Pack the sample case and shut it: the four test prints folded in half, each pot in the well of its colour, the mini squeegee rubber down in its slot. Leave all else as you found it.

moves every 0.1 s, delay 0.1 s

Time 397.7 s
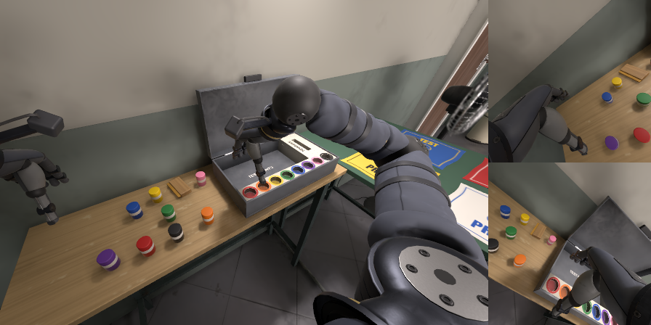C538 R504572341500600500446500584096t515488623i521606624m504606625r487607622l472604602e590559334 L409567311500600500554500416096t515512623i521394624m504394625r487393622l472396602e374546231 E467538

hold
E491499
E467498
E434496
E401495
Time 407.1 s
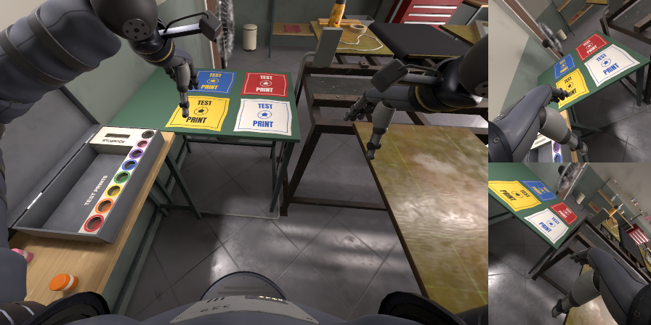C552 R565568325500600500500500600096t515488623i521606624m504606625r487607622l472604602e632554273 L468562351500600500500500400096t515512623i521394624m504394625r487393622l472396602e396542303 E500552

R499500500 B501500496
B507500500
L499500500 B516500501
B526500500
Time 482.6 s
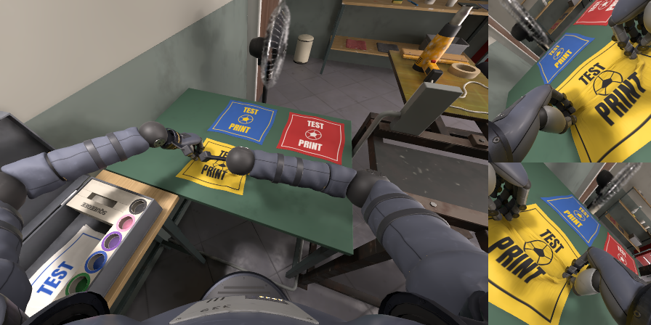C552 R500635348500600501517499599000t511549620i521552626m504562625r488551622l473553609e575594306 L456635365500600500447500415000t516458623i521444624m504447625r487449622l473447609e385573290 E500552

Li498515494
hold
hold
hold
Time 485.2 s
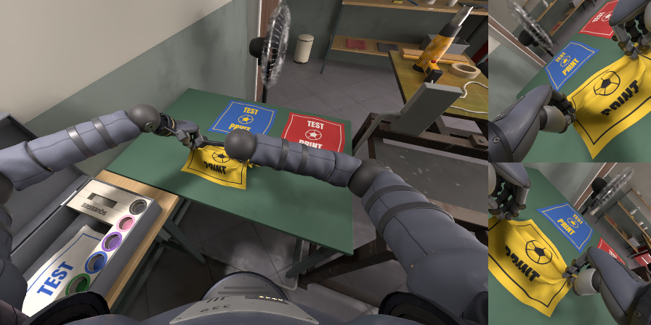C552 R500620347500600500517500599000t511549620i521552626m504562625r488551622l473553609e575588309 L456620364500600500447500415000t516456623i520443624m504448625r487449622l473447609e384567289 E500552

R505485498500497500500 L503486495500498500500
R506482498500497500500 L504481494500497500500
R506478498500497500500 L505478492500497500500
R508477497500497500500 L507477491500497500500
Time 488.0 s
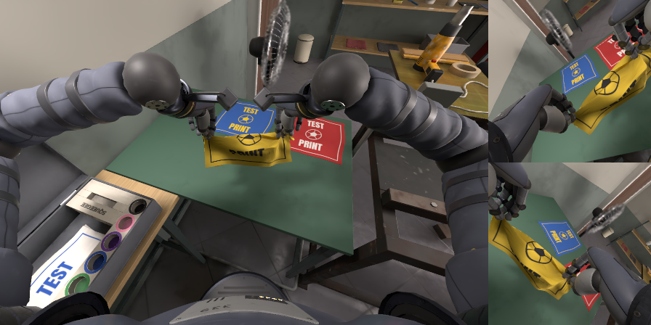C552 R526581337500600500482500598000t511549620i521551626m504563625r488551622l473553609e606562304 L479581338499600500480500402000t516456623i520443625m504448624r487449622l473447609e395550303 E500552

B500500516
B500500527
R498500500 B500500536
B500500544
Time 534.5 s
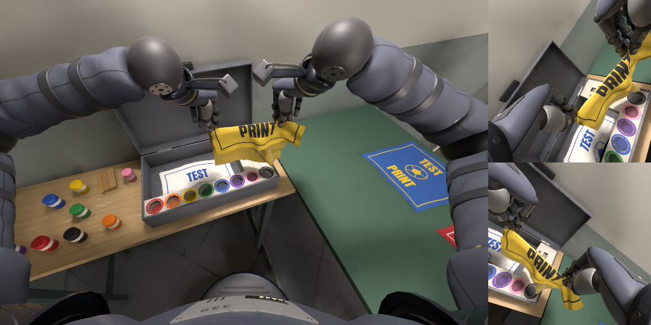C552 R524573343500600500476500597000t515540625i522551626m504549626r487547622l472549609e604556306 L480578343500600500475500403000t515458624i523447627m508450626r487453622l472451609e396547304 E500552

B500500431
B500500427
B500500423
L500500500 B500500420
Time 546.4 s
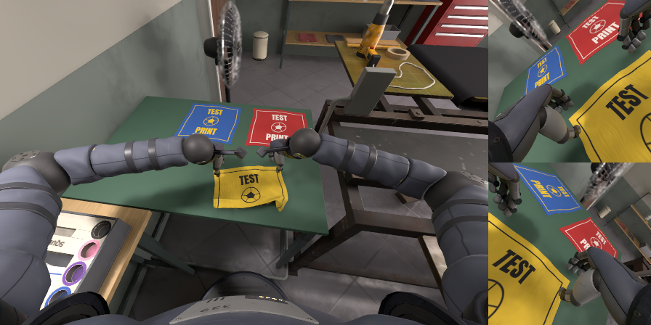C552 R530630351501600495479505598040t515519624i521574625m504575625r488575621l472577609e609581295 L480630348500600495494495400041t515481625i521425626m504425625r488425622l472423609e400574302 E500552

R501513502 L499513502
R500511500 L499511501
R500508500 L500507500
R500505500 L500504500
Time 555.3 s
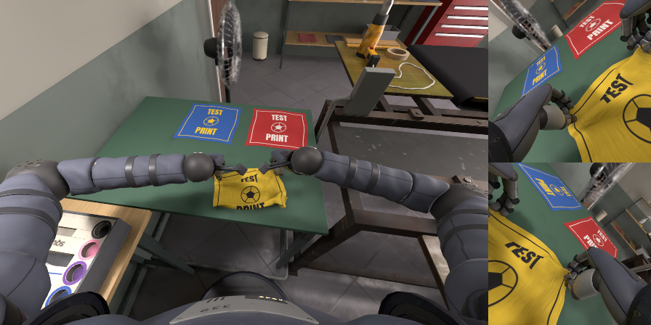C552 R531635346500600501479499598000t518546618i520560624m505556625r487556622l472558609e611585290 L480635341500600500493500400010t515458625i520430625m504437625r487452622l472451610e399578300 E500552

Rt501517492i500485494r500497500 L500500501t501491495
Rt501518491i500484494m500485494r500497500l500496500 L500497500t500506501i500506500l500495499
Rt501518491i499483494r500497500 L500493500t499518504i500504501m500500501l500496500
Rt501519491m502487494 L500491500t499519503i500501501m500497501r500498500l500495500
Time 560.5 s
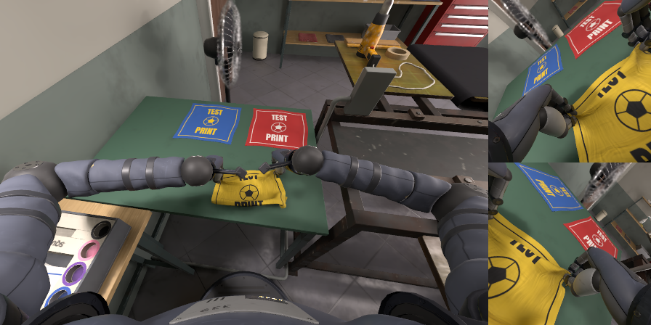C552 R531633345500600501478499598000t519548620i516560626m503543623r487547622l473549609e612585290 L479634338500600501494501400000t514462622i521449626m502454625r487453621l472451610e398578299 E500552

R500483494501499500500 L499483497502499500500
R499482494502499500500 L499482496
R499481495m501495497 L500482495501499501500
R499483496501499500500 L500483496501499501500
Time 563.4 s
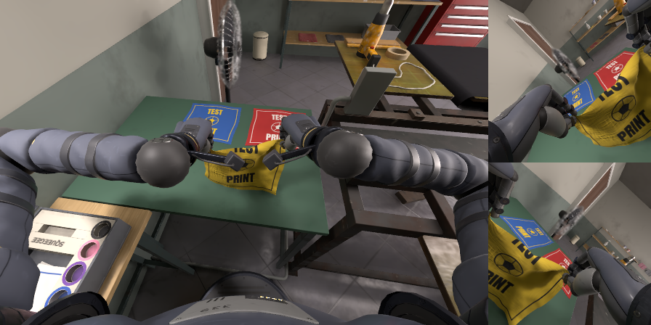C552 R529586337498593538481463591000t521547620i517559626m506543623r487547622l473549609e614571295 L478586334498593538491537408000t515462622i522449626m503454624r487453621l472451610e396560303 E500552

R499475503508501500500e496489507 L499475505508501500500
R499475504508502500500e495488508 L498475505508501500500
R498475504507501500500 L498475506507501500500
R498475504506501500500 L499475507506501500500
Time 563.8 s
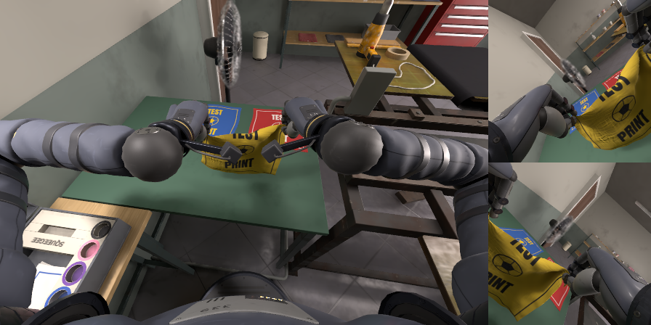C552 R529575339498588548483452586000t521547620i517559626m506543623r487547622l473549609e612567298 L477575337498587548490548413000t515462622i522449626m503454624r487453621l472451610e395555303 E500552

R499475505505501500500e496495506 L499474507505501501500e496486498
R499475506505501500500e494489507 L499475507505501500500e496485498
R499475506505502500500e495484508 L499475508505502500500
R499475505505501500500 L498476508505502500500
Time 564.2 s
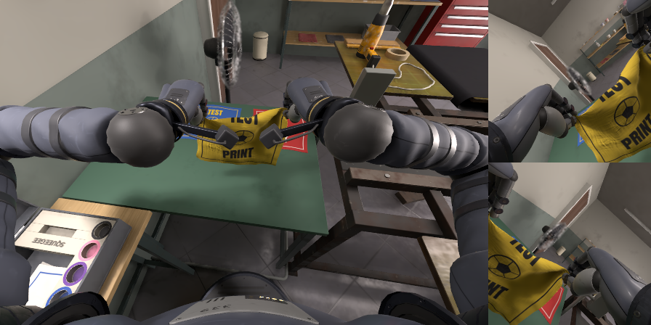C552 R528562342499583556485445582000t521547620i517559626m506543623r487547622l473549609e609561302 L476563341499583556487555418000t515462622i522449626m503454624r487453621l472451610e394548302 E500552

R498476505505501500500 L498476507505501500500
R499481504504501500500 L499480506504501500500
R500485503503501501500 L500485505503501500500
R500489503 L500489503502500500500
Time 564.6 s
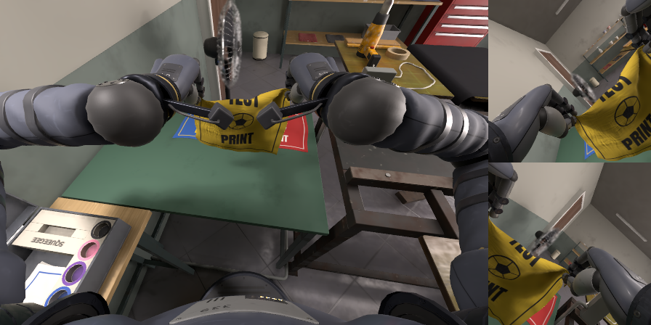C552 R528553344500580560486440579000t521547621i517559626m506543623r487547622l473549609e607557304 L476554344500580560486560421000t515462622i522449626m503454624r487453621l472451610e393545301 E500552

R499493502501500500500 L500494502502500500500
hold
R500500500501500500500 L499500500
hold
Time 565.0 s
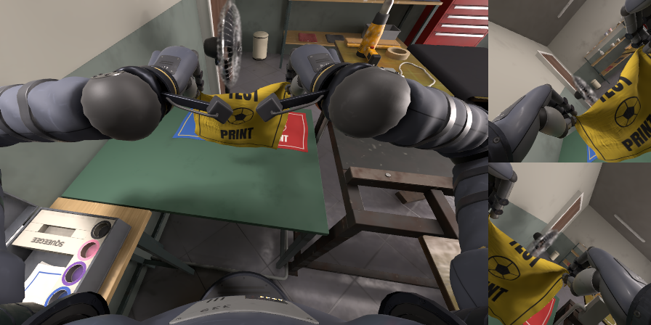C552 R527551344500579561486439578000t521547621i517559626m506543623r487547622l473549609e607556304 L476552344500579562486561422000t515462622i522449626m503454624r487453621l472451610e393544301 E500552

hold
hold
hold
hold
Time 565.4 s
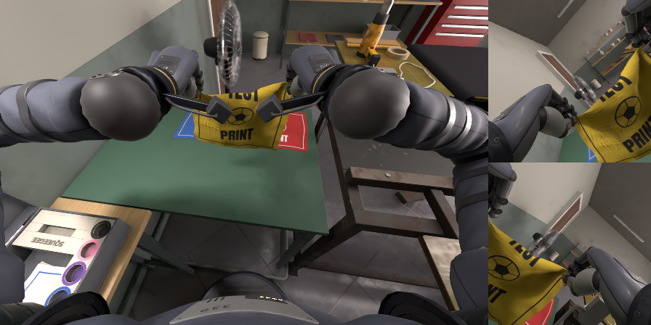C552 R528552344500579562486439578000t521547621i517559626m506543623r487547622l473549609e607557304 L476552344500579562486561422000t515462622i522449626m503454624r487453621l472451610e393545301 E500552

hold
hold
hold
hold
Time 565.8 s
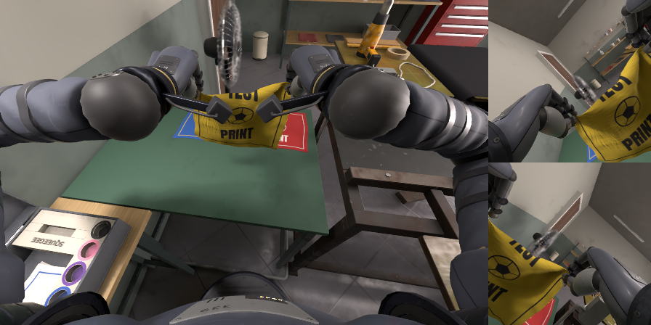C552 R528552344500579562486439578000t521547621i517559626m506543623r487547622l473549609e607557304 L476552344500579562486561422000t515462622i522449626m503454624r487453621l472451610e393545301 E500552

hold
hold
hold
hold
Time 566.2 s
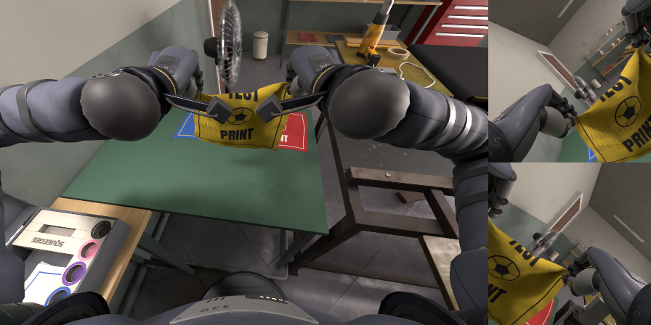C552 R528552344500579562486439578000t521547621i517559626m506543623r487547622l473549609e607557304 L476552344500579562486561422000t515462622i522449626m503454624r487453621l472451610e393545301 E500552

hold
hold
hold
hold
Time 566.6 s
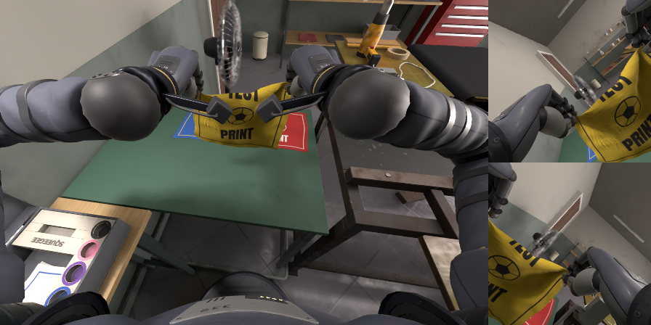C552 R528552344500579562486439578000t521547621i517559626m506543623r487547622l473549609e607557304 L476552344500579562486561422000t515462622i522449626m503454624r487453621l472451610e393545301 E500552

hold
hold
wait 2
L500500500
R500501502499500500500 L500502502499500500500
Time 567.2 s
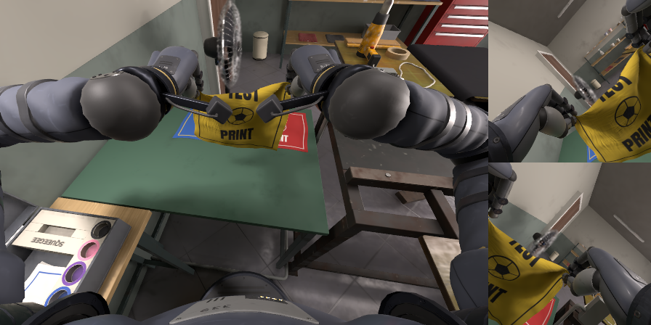C552 R528552344500579562486439578000t521547621i517559626m506543623r487547622l473549609e607557304 L476552344500579562486561422000t515462622i522449626m503454624r487453621l472451610e393545301 E500552

R499503504 L500505504498500500500
R499506507498500500500 L499509507498500500500
R499508509497500500500 L499512510497500500500
R498510512496500500500 L499515512496500500500
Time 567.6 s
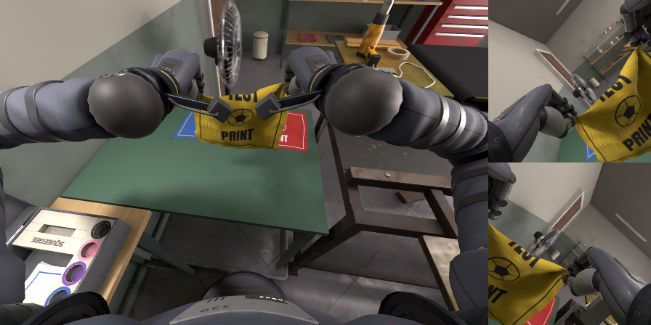C552 R527554347500581559486442580000t521547621i517559626m506543623r487547622l473549609e607558304 L476556347500581559486558420000t515462622i522449626m503454624r487453621l472451610e392547301 E500552

R497511514496500500500 L499517514496500500500e496505498
R498512515496500500500 L498518515496500500500
R498512515496500500500 L498518515496500500500
R498512515496500500500 L498518515496500500500
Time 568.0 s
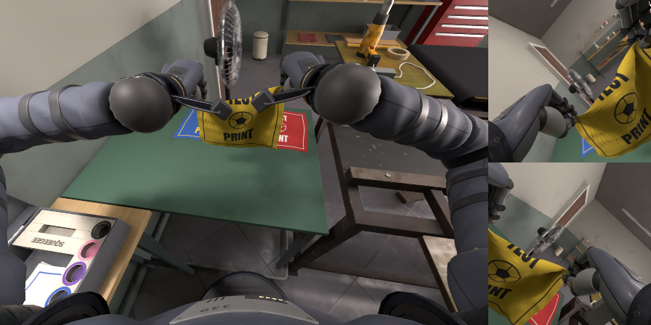C552 R526559352500584554486446583000t521547621i517559626m506543623r487547622l473549609e606560304 L475563352500584554486554417000t515462622i522449626m503454624r487453621l472451610e392549300 E500552

R498511515495500500500e499501501 L498518515496500500500
R498511515495500500500 L498519515496500500500
R498512514496500500500 L498518514495500500500
R498513514496500500500 L499518514495500500500
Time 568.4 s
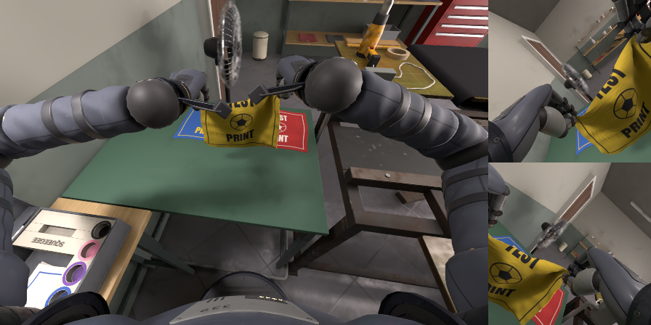C552 R525565359500588548486453587000t521547620i517559626m506543623r487547622l473549609e605562305 L474572359500588548486547413000t515462622i522449626m503454624r487453621l472451610e392553300 E500552

R498513514495500500500 L499519514495500500500
R498514513495500500500 L499520513496500500500
R498516512496500500500 L499520512496500499500
R499518511496500500500 L499520511496500500500
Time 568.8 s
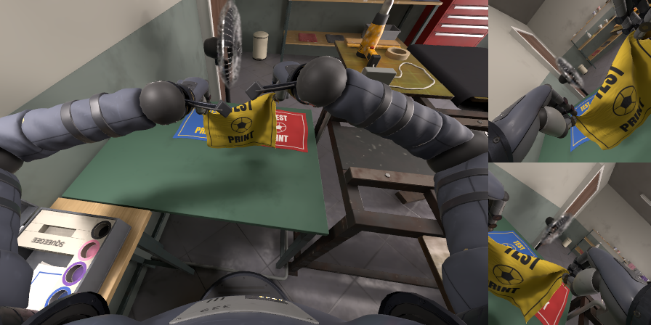C552 R524571365500591541486459590000t521547620i517559626m506543623r487547622l473549609e603564306 L474581365500591542486541410000t515462622i522449626m503454624r487453621l472451610e392557301 E500552

R500519509496500500500 L500521509496500500500e501503501
R500521508496500500500 L500522508496500500500e502505501
R500522507496500501500 L500522507496500500500e502507501
R500522504496500501500 L500522504495500500500
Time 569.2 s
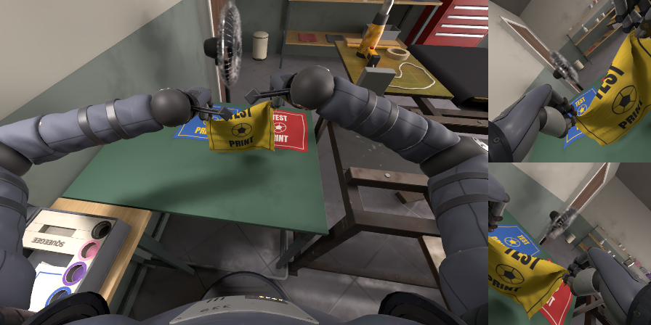C552 R524579368500593536486464592000t521547620i517559626m506543623r487547622l473549609e602567305 L474589368500593536486536408000t515462622i522449626m503454625r487453621l472451610e393559301 E500552

R500522500495500500500 L499522501495500500500
R500521495496500500500e502505497 L500520496496500500500
R500521490496500500500 L500519492496500500500
R500519486496500500500 L500517489496500500500
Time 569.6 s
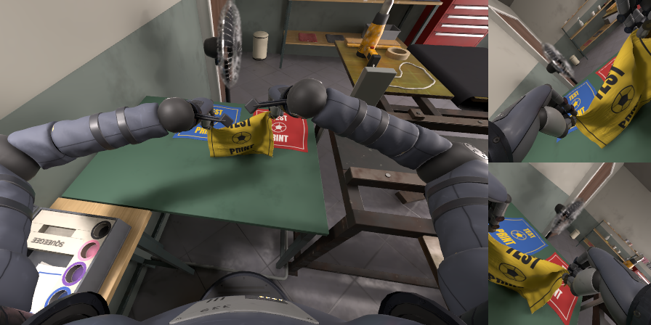C552 R524590367500596529486471595000t521547620i517559626m506543623r487547622l473549609e603571304 L474600367500596529486529405000t515462622i522449626m503454625r487453621l472451610e394563301 E500552

R500517485496500500500 L500515488497500500500
R500517484497500500500 L500514487497500500500
R500517484497500500500 L500514486497500500500
R500517483497500500500 L500514486497500500500
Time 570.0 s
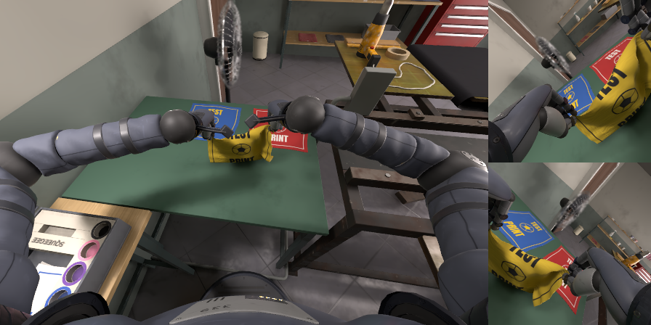C552 R524598360500597524486476596000t521547620i517559626m506543623r487547622l473549609e604575302 L474606362500597525486524404000t515462622i522449626m503454625r487453621l472451610e393566299 E500552

R500516483497500500500 L500514486497500500500
R500516484497499500500 L500514487496500500500
R500516484497499500500 L500514486496500500500
R500515486497500500500 L500512488497500500500
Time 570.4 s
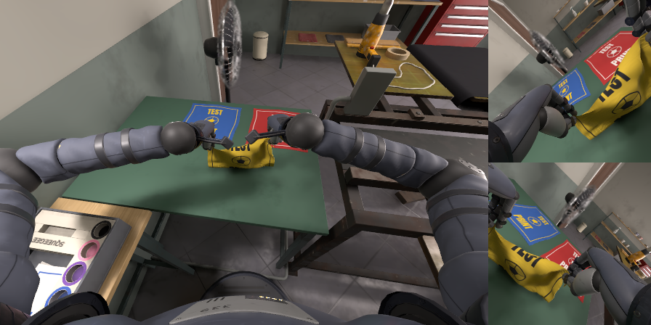C552 R524604353500598521486479597000t521547620i517559626m506543623r487547622l473549609e605577300 L474612356500598520486520403000t515462622i522449626m503454625r487453621l472451610e392568298 E500552

R500512488497500500500 L500510490498500500500e498501498
R500509491 L500507493
R500506494499500500500 L500504495499500500500
R500503497 L500503497
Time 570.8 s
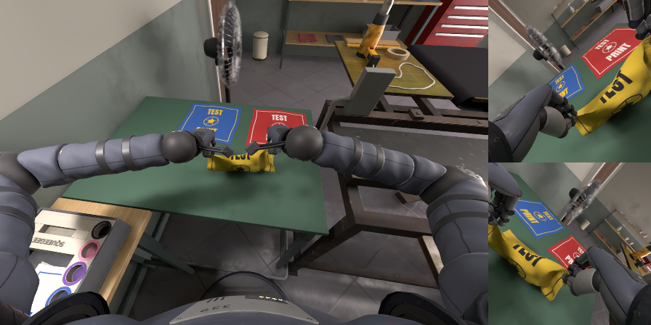C552 R524609348500598518486483597000t521547620i517559626m506542623r487547622l473549609e606580298 L474616352500598518486518403000t515462622i522449626m503454625r487453621l472451610e392569297 E500552

hold
hold
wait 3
R500501498 L500501498
R500504495499500500500 L500503496499500500500
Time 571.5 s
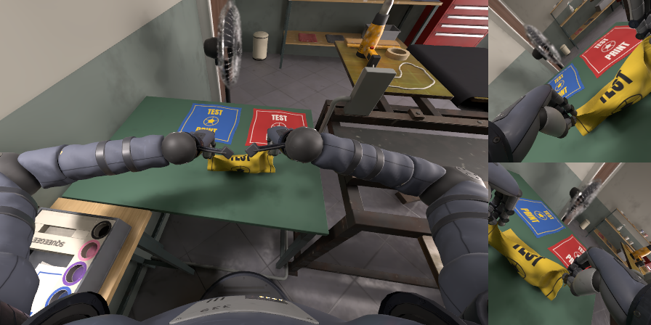C552 R524610348500599517486483598000t521547620i517559626m506542623r487547622l473549609e606581297 L474616352500599517486517402000t515462622i522449626m503454625r487453621l472451610e392570297 E500552

R500507492 L500505494
R500509490498500500500e502501498 L500506492499500500500
R500511487498500500500 L500508489498500500500
R500512485498500500500 L500509487497500500500
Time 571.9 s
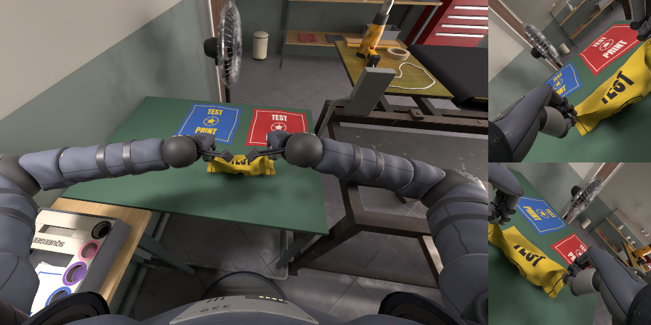C552 R524613344500599515486485598000t521547620i517559626m506542623r487547622l473549609e607582296 L474618349500599516486515402000t515462622i522449626m503454625r487453621l472451610e391571296 E500552

R500514484498500500500 L500510487
R500514484497500500500 L500510487498500500500
R500514484 L500510487497500500500
R500514484498500499500 L500510487497500500500
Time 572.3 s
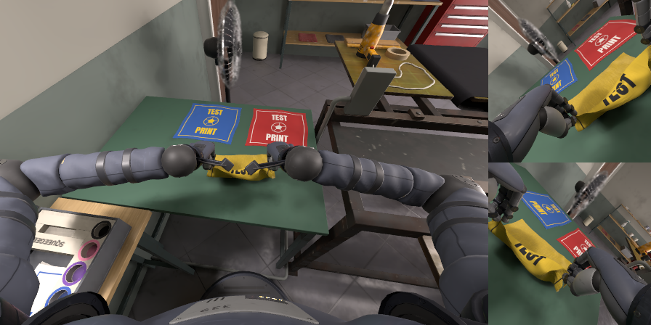C552 R524618338499599512486488598000t521547620i517559626m506542623r487547622l473549609e607584294 L474622344500599513486513402000t515462622i522449626m503454625r487453621l472451610e391573295 E500552

R500514484497500500500 L500510487498500500500
R500514484497500500500 L500510487498500500500
R500513484498500500500 L500511487497500500500
R500513484498500500500 L500510488e500501499
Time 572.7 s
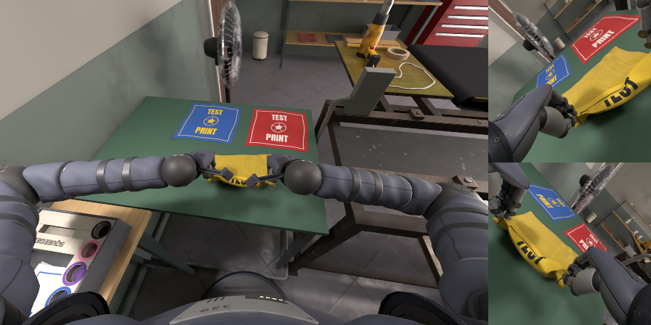C552 R524624331500600509486491599000t521547620i517559626m506542623r487547622l473549609e608588292 L474627338500600509486509401000t515462622i522449626m503454625r487453621l472451610e390575294 E500552

R500512487498500500500 L500508489498500500500e499501499
R500510489498500500500 L500507491498500500500
R500507491e500501498 L500505493
R499505494499500500500 L500504495499500500500
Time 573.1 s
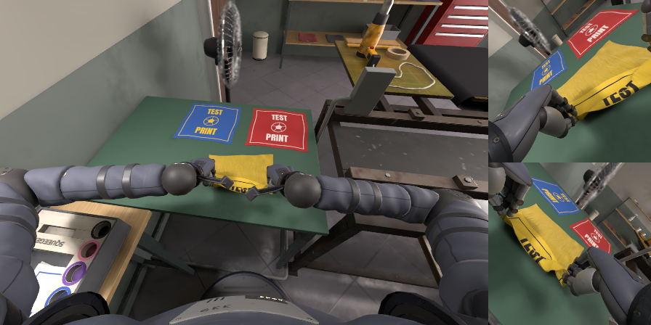C552 R524629325500600506486494599000t521547620i517559626m506542623r487547622l473549609e608590289 L474631333500600506486506401000t515462622i522449626m503454625r487453621l472451610e390576293 E500552

hold
R500501499
hold
hold
Lt504471487i497523489
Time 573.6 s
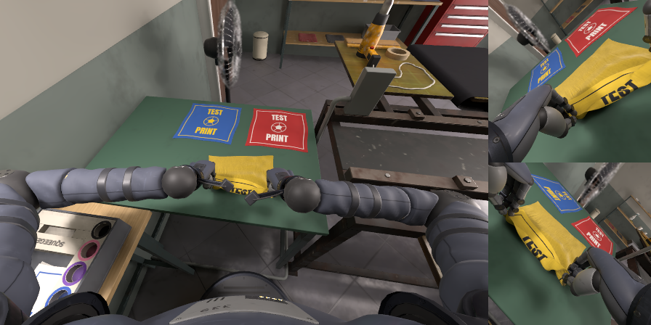C552 R524631324500600505486495599000t521547620i517559626m506542623r487547622l473549609e608591289 L474632332500600505486505401000t515462622i522449626m503454625r487453621l472451610e390577293 E500552

Lt503480492i498514493m502503497r500495501l499495500
Lt501497499i499495500m501489501r500486501l499487501
Lt501510502i500487500m500481502r500484501l500481500
Lt501514502i500484500m501485500r501489500l501486500
Lt500515502i500486499m501487499r501491499l501494499
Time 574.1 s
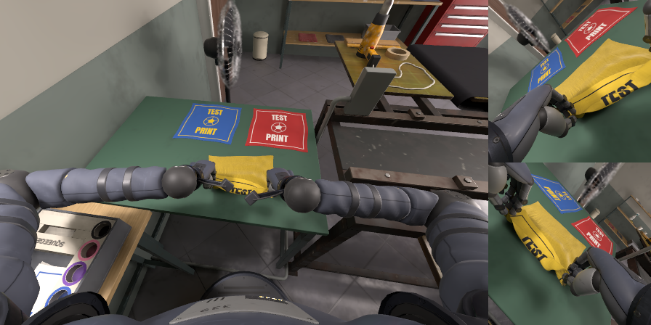C552 R524631324500600505486495599000t521547620i517559626m506542623r487547622l473549609e608591289 L474632332500600505486505401015t515468624i521438626m503438626r487438622l472435610e390577293 E500552

Lt500506501i500494500m501495499l501496499
Li500499500
Lr500498500l500497500
hold
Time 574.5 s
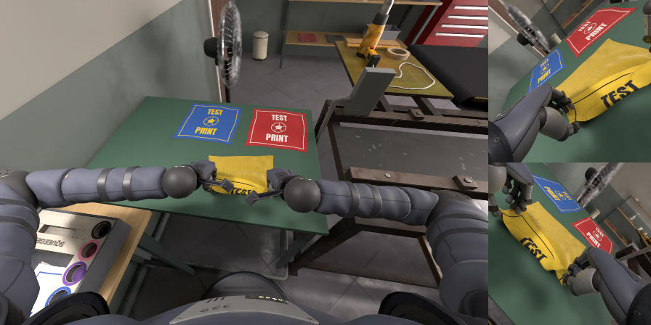C552 R524631324500600505486495599000t521547620i517559626m506542623r487547622l473549609e608591289 L474632332500600505486505401027t515474625i521432626m504433625r488433621l472430609e390577293 E500552

hold
L500497501499500500500
L500494502498500500500
L500491505497500500500
L501490508496500500500
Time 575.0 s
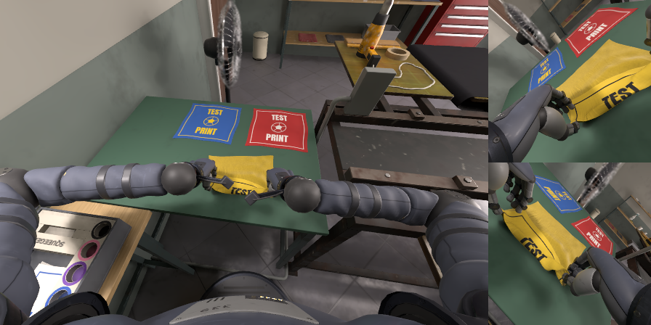C552 R524631324500600505486495599000t521547620i517559626m506542623r487547622l473549609e609591289 L474630333500600503486503401026t515474625i521433626m504433625r488432621l472430609e390576293 E500552

L502494511
L503498513
L502501511
L501501508
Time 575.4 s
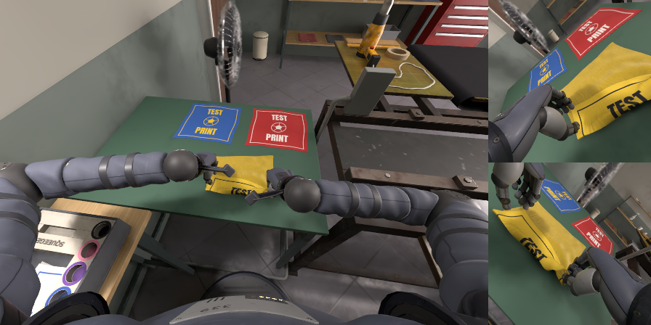C552 R524631324500600505486495599000t521547620i517559626m506542623r487547622l473549609e608591289 L474628337500600500486500401026t515474625i521433626m504433625r488432621l472430609e391574295 E500552

L500500504
hold
L500500500
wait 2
R500499501 L502502500
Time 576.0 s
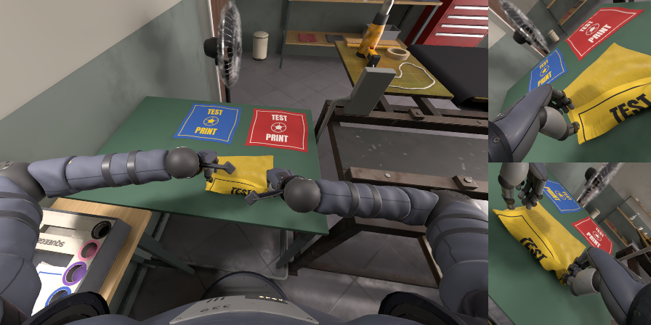C552 R524631324500600505486495599000t521547620i517559626m506542623r487547622l473549609e608591289 L475628339500600500486500401026t515474625i521433626m504433625r488432621l472430609e392574296 E500552

R500497503 L504503499
R500495505 L506505498
R500495506 L508506498
R499494509 L509509498
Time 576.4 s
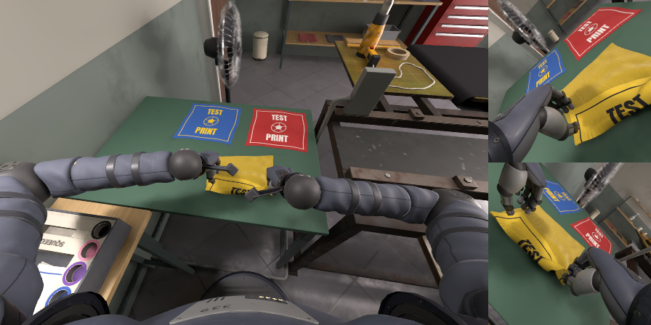C552 R524629325500600505486495599000t521547620i517559626m506542623r487547622l473549609e608590290 L477630338500600500486500401026t515474625i521433626m504433625r488432621l472430609e394576297 E500552

R499492512 L508510498
R500493512 L505509498
R501495511 L502508500e502502501
R501496508 L501506500e501500501
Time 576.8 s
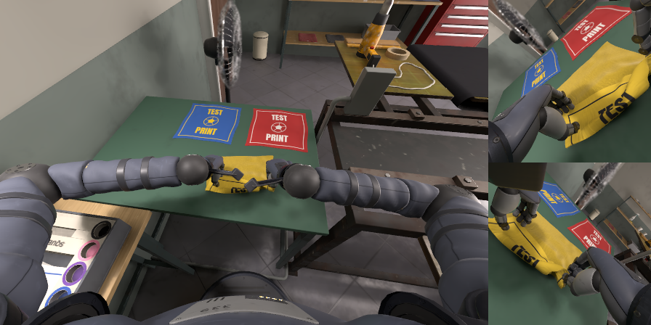C552 R524626330500600505486495599000t521547620i517559626m506542623r487547622l473549609e608588291 L479634338500600500486500401026t515474625i521433626m504433625r488432621l472430609e396578298 E500552

R500498506 L500504500
R500499503
L500502499
hold
hold
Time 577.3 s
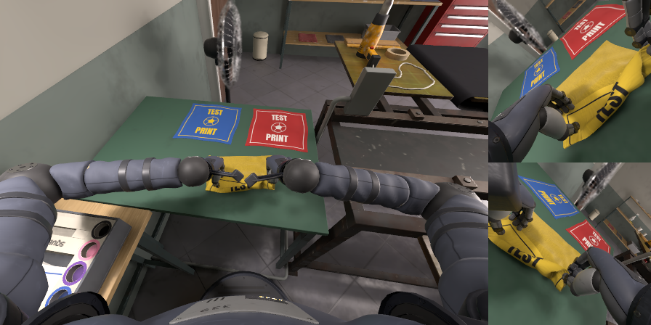C552 R524626332500600505486495599000t521547620i517559626m506542623r487547622l473549609e608588292 L479635338500600500487500401026t515474625i521433625m504433625r488432621l472430609e396578298 E500552

R500500503 L500502501t499499499
R500499506501500500500 L499502504
R500499509502500500500 L498502507
R501499511502500500500 L498502509i500498500
R501499515502500500500 L497502512i500497500m499499501
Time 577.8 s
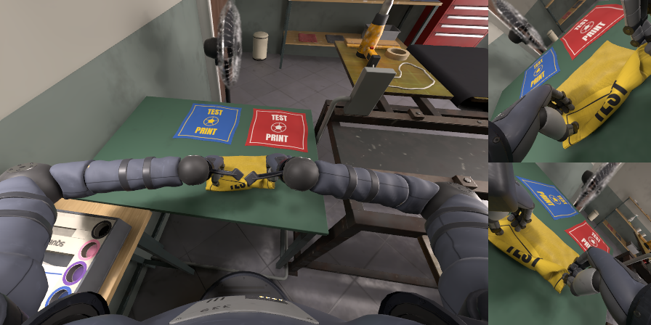C552 R524625334500600506486494599000t521547620i517559626m506542623r487547622l473549609e607587293 L479635340500600500486500401024t515473624i521435625m504433625r488432621l472430609e396578298 E500552

R501498517503500500500 L496501514t500500501i500496501m499498501
R500498518503500500500e499495504 L496501515i500496501
R500498518503500500500 L496501515t501500500
R501499518503500500500 L497502515t501500500i500497501m500497501
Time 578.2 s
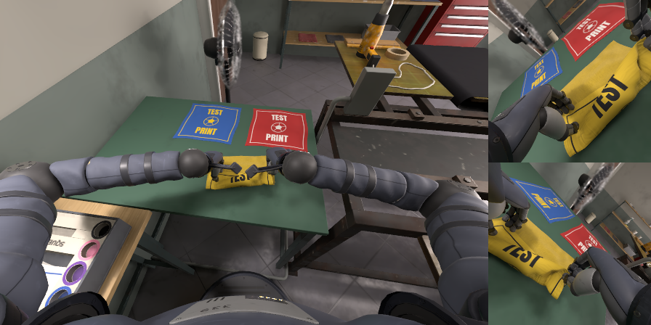C552 R524625341500599510486490598000t521547620i517559626m506542623r487547622l473549609e607586294 L478635345500600500486500401025t515474625i521434625m503434625r488432621l472430609e396577299 E500552

R501499518503500500500 L497502515
R501500519 L496502514i500497501
R500501520 L496502514t499499500
R500501519 L496502514m501497501
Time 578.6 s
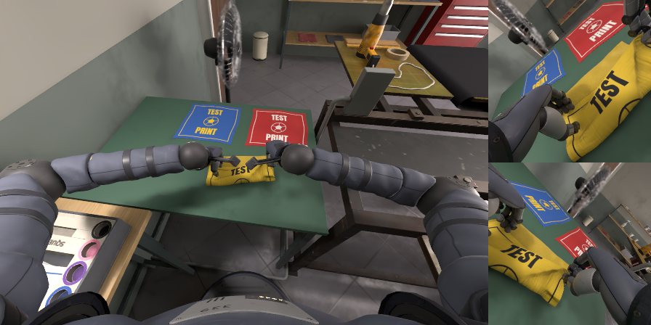C552 R525624349500599514486486598000t521547620i517559626m506542623r487547622l473549609e606586295 L477635351500600500486500401026t516474625i521433626m504433625r488432621l472430609e397577299 E500552

R501501519 L496502513i500497500e501495503
R501501518 L496502513t498500500
R501501518 L496502513i500497500
R501501517 L496502512
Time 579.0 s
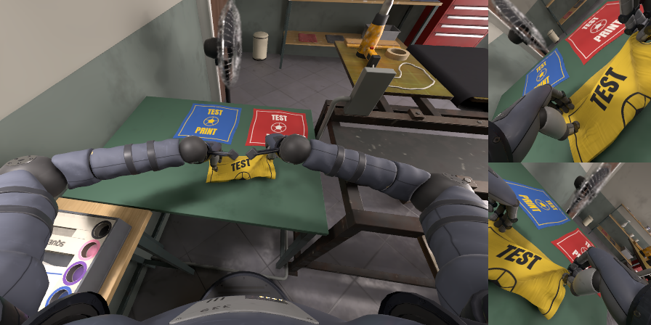C552 R525625357500599514486487598000t521547620i517559626m506542623r487547622l473549609e604585297 L476635356500600500486500401026t516473625i521432625m505432625r488432621l472430609e398575301 E500552

R501501514 L496502510
R501501510 L497502508t498501500m499498501
R500501507 L498502505
Re501496502 Li500499501
